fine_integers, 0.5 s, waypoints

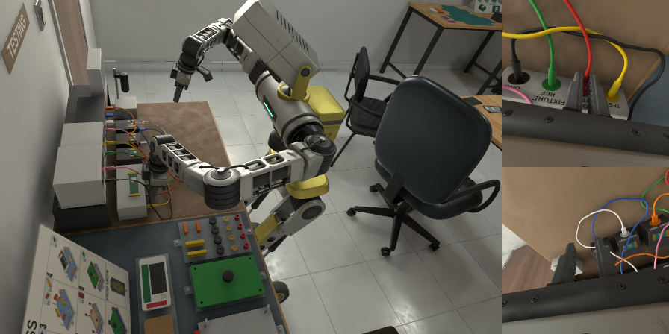R 349 -301 181, 25 -7 -97, 27 96 0, 27. L 482 36 32, 19 0 -98, 2 100 0, 9. Base. Camera 523 796 902, -32 -65 -69, -94 30 15
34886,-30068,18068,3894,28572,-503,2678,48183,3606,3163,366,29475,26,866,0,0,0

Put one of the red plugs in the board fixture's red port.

35045,-30072,17992,3689,28626,-509,2678,48483,3578,3038,408,29587,-78,31,9,-1,-1
